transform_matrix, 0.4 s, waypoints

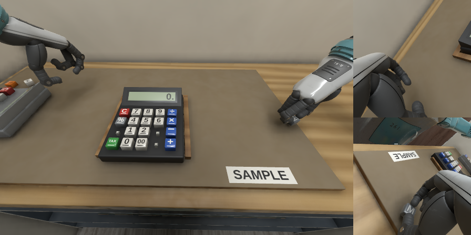R 527 -207 886, 0 0 -100, -53 85 0, 7, tips 18 30 107, 18 61 108, 6 44 70. L 511 342 941, -4 0 -100, -98 17 4, 22, tips 17 -21 106, 17 -72 108, 7 -44 74. Base. Head 11 47. Camera 258 15 1131, 67 13 -73, 19 -98 0
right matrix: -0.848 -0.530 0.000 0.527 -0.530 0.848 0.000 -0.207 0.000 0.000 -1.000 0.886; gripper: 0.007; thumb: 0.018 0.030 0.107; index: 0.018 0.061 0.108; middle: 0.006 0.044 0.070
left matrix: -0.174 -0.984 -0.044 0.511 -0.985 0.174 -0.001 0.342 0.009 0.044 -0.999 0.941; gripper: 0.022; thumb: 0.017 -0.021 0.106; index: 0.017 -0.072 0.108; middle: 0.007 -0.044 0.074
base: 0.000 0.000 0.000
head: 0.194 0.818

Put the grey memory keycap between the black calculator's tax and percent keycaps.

right matrix: -0.988 -0.155 0.000 0.502 -0.155 0.988 -0.005 -0.131 0.001 -0.005 -1.000 0.938; gripper: 0.000; thumb: 0.017 0.033 0.105; index: 0.019 0.055 0.106; middle: 0.006 0.044 0.065
left matrix: 0.397 -0.918 -0.019 0.529 -0.918 -0.397 -0.010 0.448 0.002 0.021 -1.000 0.941; thumb: 0.016 -0.022 0.107; index: 0.016 -0.073 0.108; middle: 0.007 -0.044 0.073
head: 0.186 0.812
